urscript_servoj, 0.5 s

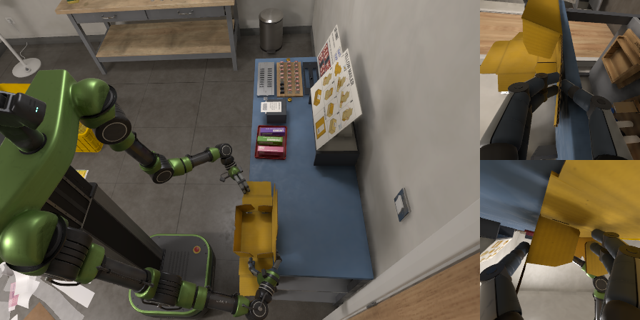R joints 7 23 48 -93 68 -51, 589 -63 842, -17 86 -48, -89 -34 -31, 94, tips 0 -56 145, 12 55 147, -12 55 147. L joints 37 4 69 46 -80 -108, 500 267 811, 52 -85 -9, -1 10 -99, 0, tips 0 7 144, 12 -8 145, -12 -8 146. Torso joints 667. Base. Camera 620 -424 2155, -10 54 -83, 100 4 -9
servoj([0.1228, 0.3927, 0.8319, -1.6192, 1.1939, -0.8881]) # right
rq_move(64) # right
set_thumb([0.000, -0.056, 0.145]) # right
set_index([0.012, 0.055, 0.147]) # right
set_middle([-0.012, 0.055, 0.147]) # right
servoj([0.6431, 0.0664, 1.2094, 0.7956, -1.3924, -1.8813]) # left
rq_move(255) # left
set_thumb([0.000, 0.007, 0.144]) # left
set_index([0.012, -0.008, 0.145]) # left
set_middle([-0.012, -0.008, 0.146]) # left
set_torso([0.667])
set_base([0.000, 0.000, 0.0000])

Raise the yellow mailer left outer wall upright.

servoj([0.1220, 0.3926, 0.8076, -1.5925, 1.1966, -0.9481]) # right
rq_move(62) # right
set_thumb([0.000, -0.054, 0.146]) # right
set_index([0.012, 0.061, 0.146]) # right
set_middle([-0.012, 0.056, 0.147]) # right
servoj([0.4227, -0.1257, 1.8009, 0.3226, -1.3628, -1.5989]) # left
set_thumb([0.000, -0.012, 0.134]) # left
set_index([0.012, 0.006, 0.139]) # left
set_middle([-0.012, 0.008, 0.139]) # left
set_base([0.000, 0.000, 0.0001])
